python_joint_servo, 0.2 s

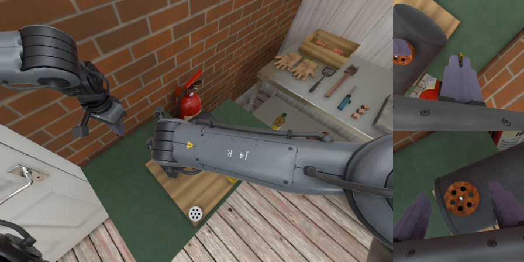R joints 115 -16 -112 93 -41 -7 -30, 417 261 283, 34 46 -82, 80 -60 0, 80. L joints -15 122 18 128 -70 25 148, 359 380 343, 0 0 -100, -10 99 0, 3. Torso joints 557. Base. Camera 221 30 795, 47 23 -85, 44 -90 0
right.servo_j([2.012, -0.278, -1.963, 1.626, -0.707, -0.129, -0.526])
right.gripper.move(0.080)
left.servo_j([-0.253, 2.136, 0.320, 2.240, -1.230, 0.430, 2.580])
left.gripper.move(0.003)
torso.move(0.557)
base.move(0.000, 0.000, 0.000)

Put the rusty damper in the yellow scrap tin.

right.servo_j([1.977, -0.291, -1.962, 1.583, -0.717, -0.133, -0.559])
left.servo_j([-0.255, 2.135, 0.321, 2.240, -1.229, 0.428, 2.582])
left.gripper.move(0.000)
